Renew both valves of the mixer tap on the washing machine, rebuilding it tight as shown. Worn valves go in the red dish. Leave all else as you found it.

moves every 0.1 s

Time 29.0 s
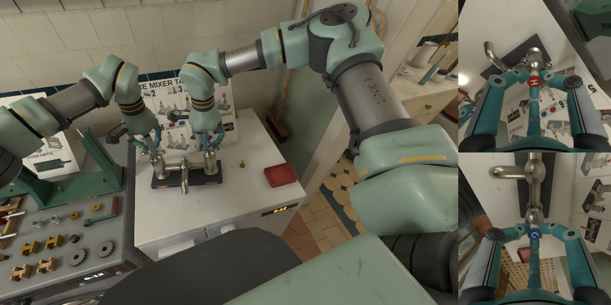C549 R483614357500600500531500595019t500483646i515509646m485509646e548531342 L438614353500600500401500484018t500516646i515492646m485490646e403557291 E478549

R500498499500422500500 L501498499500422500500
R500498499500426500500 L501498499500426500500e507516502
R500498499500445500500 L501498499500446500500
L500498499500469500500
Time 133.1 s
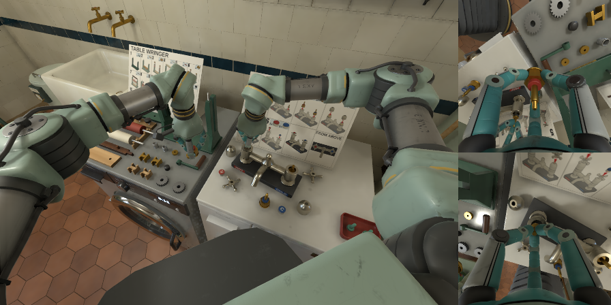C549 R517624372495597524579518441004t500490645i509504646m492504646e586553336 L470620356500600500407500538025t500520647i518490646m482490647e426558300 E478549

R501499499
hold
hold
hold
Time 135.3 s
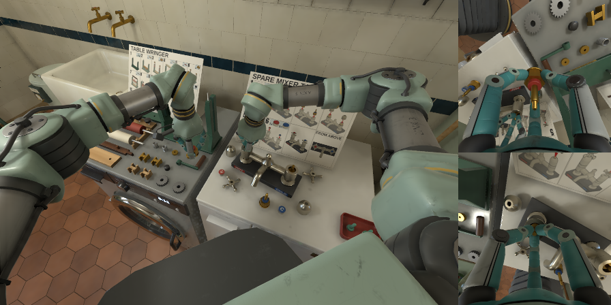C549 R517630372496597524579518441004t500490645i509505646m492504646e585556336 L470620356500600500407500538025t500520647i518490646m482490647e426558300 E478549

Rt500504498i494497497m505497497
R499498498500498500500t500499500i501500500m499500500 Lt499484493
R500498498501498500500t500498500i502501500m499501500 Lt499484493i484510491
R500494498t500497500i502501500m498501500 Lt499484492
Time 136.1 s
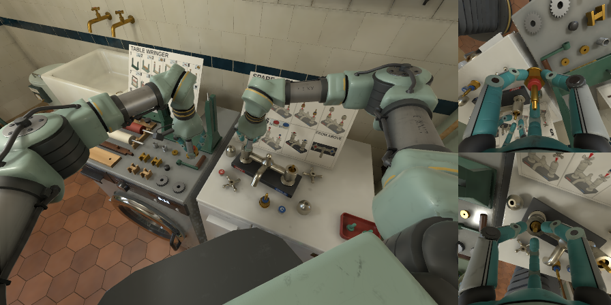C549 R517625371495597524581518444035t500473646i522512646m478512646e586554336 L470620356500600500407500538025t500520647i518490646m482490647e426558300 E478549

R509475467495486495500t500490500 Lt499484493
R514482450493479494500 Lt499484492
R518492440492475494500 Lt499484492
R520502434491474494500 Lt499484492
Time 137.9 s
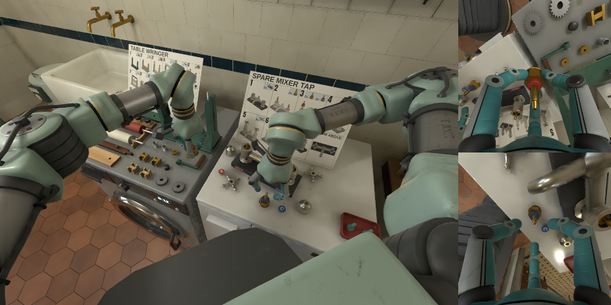C549 R531631326500600500600500506050t500467646i529516646m472516646e598553329 L469620356500600500407500538025t500520647i518490646m482490647e426557300 E478549

R496499499500499500500 L496498497500499500500t499484492 B500501495
R496499500 L494498497500498500500t499484493 B501501494
R494499500500498500500 L493498496t499484493 B501502493
R493498500501498500500 L491498495500498500500t499484492 B501502491
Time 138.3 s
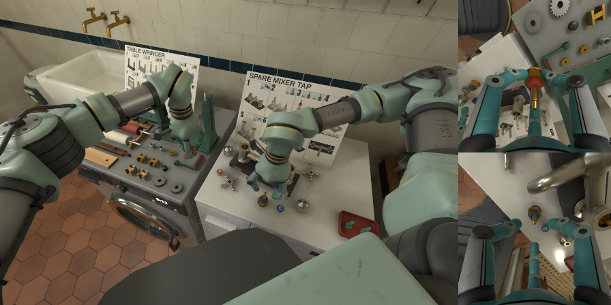C549 R530631327500600500600500507050t500467646i529516646m472516646e597553330 L467620356500600500407500536025t500520647i518490646m482490647e424557300 E478549

R493498501501497500500 L490498495500498500500t499484492 B501502489
R492498500501497500500 L489497494500497500500t499484492 B501502488
R492499501500496500500 L489497494500496500500t499484493 B501502487
R490499501500496500500 L487498493500496500500t499484493 B501503486
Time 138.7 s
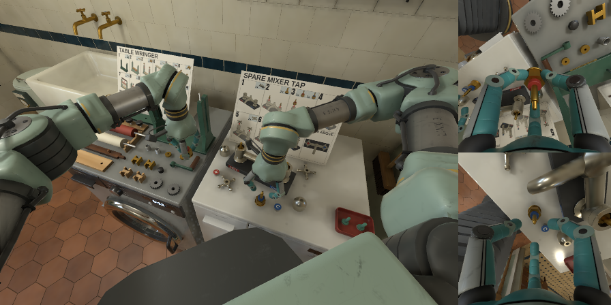C549 R527631327500600500599500511050t500467646i529516646m472516646e595553332 L464620355500600500406500533025t500520647i518490646m482490647e421557299 E478549

R489499502500496500500 L486498492500496500500t499484492 B501503484
R488499502500496500500 L484498492500496500500t499484492 B501503483
R487498502500496500500 L483498491500496500500t499484492 B502503482
R487498501500495500500 L483498491500495500500t499484493 B502503481
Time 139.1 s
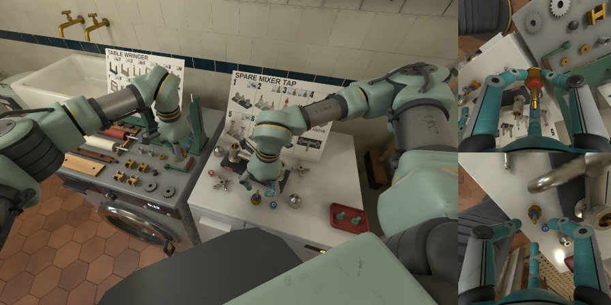C549 R524631328500600500599500515050t500467646i529516646m472516646e591552334 L460620353499600500404500529025t500520646i518490646m482490647e416557298 E478549

R487499502500495500500 L482498491500495500500t499484493 B502504479
R486499502500495500500 L481498490500495500500t499484492 B502504478
R485499502500495500500 L481498488500495500500t499484492 B502504478
R484498501500494500500 L480498488500494500500t499484492 B502504477
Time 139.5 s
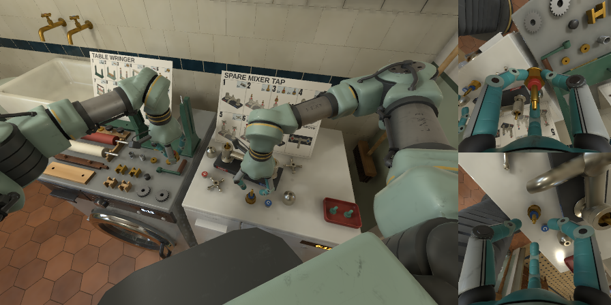C549 R519631330500600500598500521050t500467646i529516646m472516646e586552336 L454620350499600500403500523025t500520646i518490646m482490647e410558294 E478549

R483498501500494500500 L480498487500494500500t499484492 B502504476
R483498501500494500500 L479498487500494500500t499484493 B502504475
R482499501501494500500 L478498486500494500500t499484493i484511491 B502504475
R482499501501494500500 L478498486500493500500t499484492 B502505474
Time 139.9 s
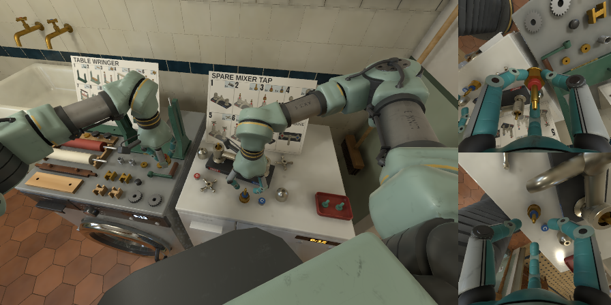C549 R514631331500600500596500528050t500467646i529516646m472516646e581552339 L447620346499600500401499517025t500520647i518490646m483490647e403558291 E478549

R482499501501493500500 L479498485500493500500t499484492 B503505474
R481498500500493500500 L479498485500493500500t499484492 B503505474
R481498500500493500500 L478498484500493500500t499484493 B502505474
R481498500500493500500 L479498484500494500500t499484493 B502505473
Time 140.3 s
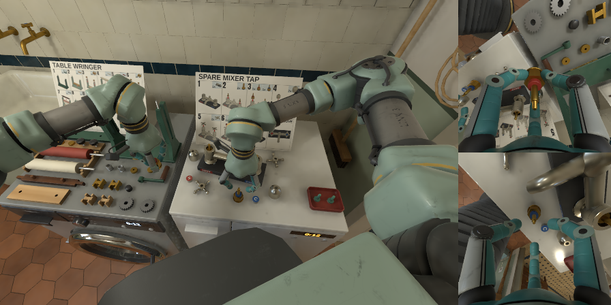C549 R508631331500600500594500535050t500467646i529516646m472516646e575552341 L441620342499600500400499509025t500520647i518490646m483490647e397558286 E478549

R482498499500493500500 L479497483500494500500t499484492 B502504473
R482499499500493500500 L480497483500494500500t499484492i484510491 B503504473
R482499499500494500500 L480498483500493500500t499484492 B502505473
R481499498500494500500 L481498483500493500500t499484492 B503505473
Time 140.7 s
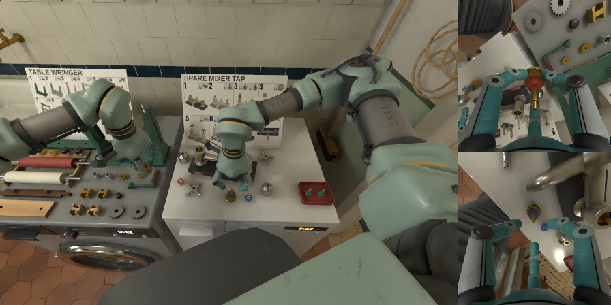C549 R503631331500600500591500541050t500467646i529516646m472516646e569552342 L435619337499600500400499503025t500520646i518490646m483490647e390559283 E478549

R481499498500494500500 L480499482500493500500t499484493 B502505474
R482498497500493500500 L481498482500493500500t499484493 B502504475
R483499497500493500500 L482499482500494500500t499484493 B502504475
R484498497500494501500 L484498481500494500500t499484492 B503504475
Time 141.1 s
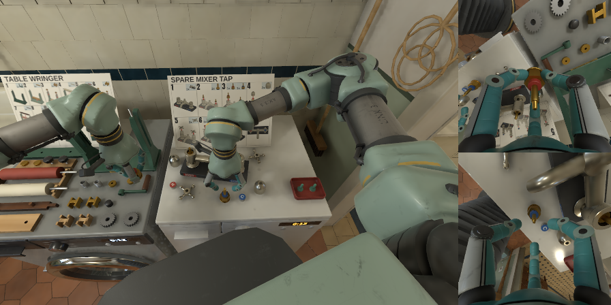C549 R498631331500600500588500548050t500467646i529516646m472516646e564551343 L429620332500600500400500495025t500520647i518490646m483490647e385559277 E478549

R484499497500494501500 L484498482500494500500t499484492 B502505476
R484499498500494500500 L485498483500494500500t499484492 B502504477
R484499496501494500500 L485498483500494500500t499484493 B502504478
R485499496501495500500 L486498483500495500500t499484493 B502504478
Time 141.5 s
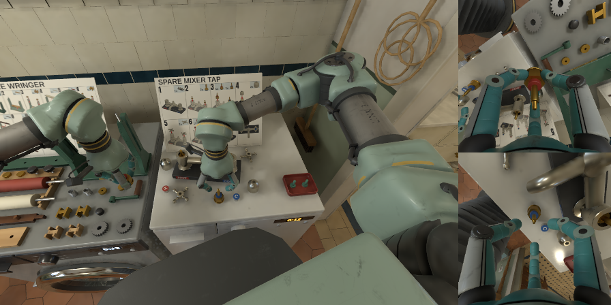C549 R492631330500600500584500554050t500467646i529516646m472516646e557551344 L423620326499600500401499488025t500520647i518490646m483490647e380560271 E478549

R487499496500495500500 L488498484500495500500t499484493 B502504479
R487499496500495500500 L488498485500495500500t499484492 B502503480
R488498496500495500500 L489498486500495500500t499484492 B502503482
R489499497500496500500 L490498487500496500500t499484492 B501503483
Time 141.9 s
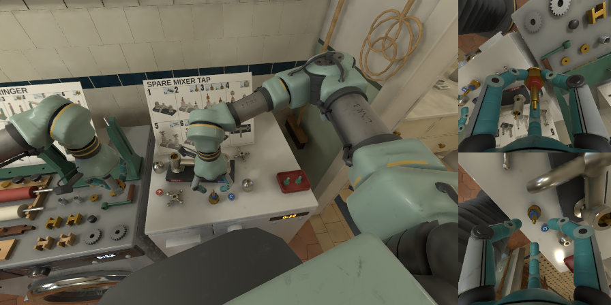C549 R487631329500600500581500559050t500467646i529516646m472516646e553551344 L419620322500600500402500482025t500520646i518490646m483490647e376560266 E478549

R490499497500496500500 L491498486500496500500t499484493 B501503484
R491499496500496500500 L492498487500496500500t499484493 B501503485
R492499496 L493498488t499484492 B501503487
R493499497500497500500 L494498490500497500500t499484492 B501502488
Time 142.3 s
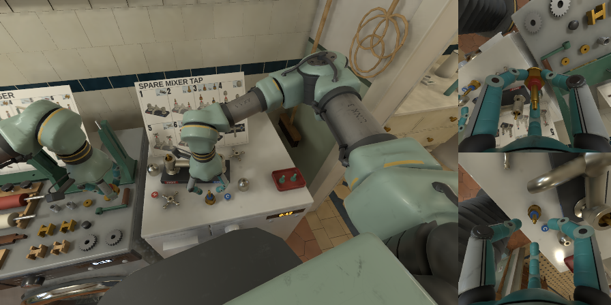C549 R484631329500600500579500562050t500467646i529516646m472516646e549551345 L416620318500600500402500478025t500520647i518490646m483490647e373560263 E478549

R493499497500497500500 L495498491500497500500t499484492 B501502489
R495498498 L496498492t499484493 B501501491
R496498498500498501500 L497498493500498500500t499484493 B501501493
R497498498 L497498494t499484492 B501501494
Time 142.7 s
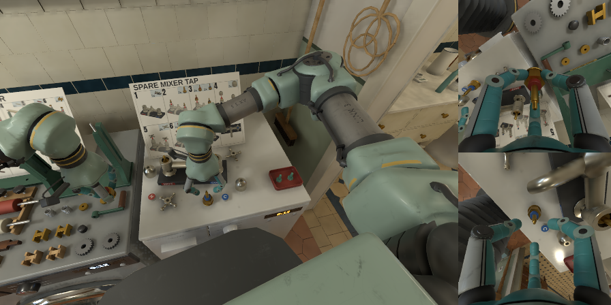C549 R482631328500600500577500564050t500467646i529516646m472516646e548551344 L415620316500600500403500476025t500520647i518490646m483490647e372561260 E478549

R498499498 L498498495500499500500t499484492 B500501495
R498499498500499500500 L499498496t499484492
L500498497500499500500t499484493 B500500499
L501497498t499484493
